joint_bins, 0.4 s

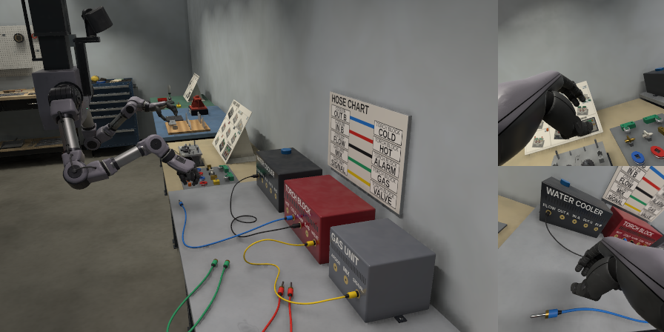R joints 3 38 113 28 -71 38, 513 -426 116, 12 18 -98, 94 -33 5, 22, tips 15 28 125, 22 65 126, 5 65 125, -11 40 66, -27 38 59. L joints -5 22 140 18 -55 30, 492 260 260, 58 -35 -73, -81 -12 -58, 41, tips 15 -19 124, 23 -75 125, 5 -74 125, -13 -75 122, -34 -75 109. Torso joints 504. Base. Camera 394 -2062 726, 21 92 -32, 97 -24 -3

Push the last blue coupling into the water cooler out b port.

125 155 120 189 146 70 60 128 128 128 128 128 128 128 128 128 128 128 128 128 128 128 128 128 128 128 128 128 109 128 128 128 128 128 128 128 128 128 128 128 128 128 128 128 128 128 128 128
